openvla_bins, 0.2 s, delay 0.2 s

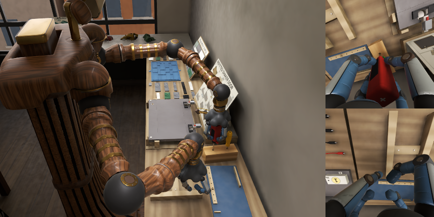R 125 367 1166, 1 82 57, 67 -42 61, 15, tips 0 0 178, 34 0 132, 0 34 132, -34 0 132. L 289 150 1389, 1 81 58, -47 -51 72, 35, tips 0 30 176, 26 -1 176, -1 -24 176, -29 1 176. Base. Camera 1097, -1 -82 -57

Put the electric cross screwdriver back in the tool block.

128 128 128 128 128 128 19 128 128 128 128 128 128 128 128 128 128 128 128 128 134 132 128 128 128 27 128 128 128 128 128 128 128 128 128 128 128 128 128 128 128
